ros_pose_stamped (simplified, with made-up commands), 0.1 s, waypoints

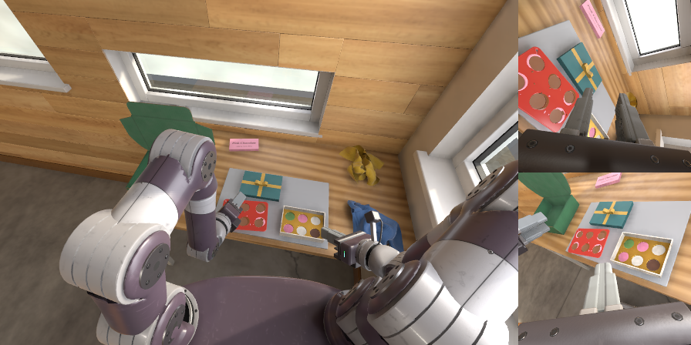R 289 -182 257, 62 50 -61, 40 -87 -30, 0. L 409 82 226, 85 -27 -46, 22 -61 76, 33. Base. Camera 16 1 895, 61 2 -80, 3 -100 0
right_pose: {position: {x: 0.2891, y: -0.1824, z: 0.2569}, orientation: {x: -0.888, y: -0.129, z: -0.381, w: 0.225}}
right_gripper: {position: 0.0000}
left_pose: {position: {x: 0.4085, y: 0.0825, z: 0.2261}, orientation: {x: 0.799, y: 0.300, z: 0.408, w: 0.324}}
left_gripper: {position: 0.0330}
base: {forward: 0.0000, left: 0.0000, turn_left: 0.000}

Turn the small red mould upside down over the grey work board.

right_pose: {position: {x: 0.2884, y: -0.1817, z: 0.2576}, orientation: {x: -0.887, y: -0.130, z: -0.382, w: 0.225}}
left_pose: {position: {x: 0.4010, y: 0.0880, z: 0.1999}, orientation: {x: 0.788, y: 0.343, z: 0.397, w: 0.322}}
left_gripper: {position: 0.0270}
base: {forward: 0.0005, left: -0.0002, turn_left: 0.000}
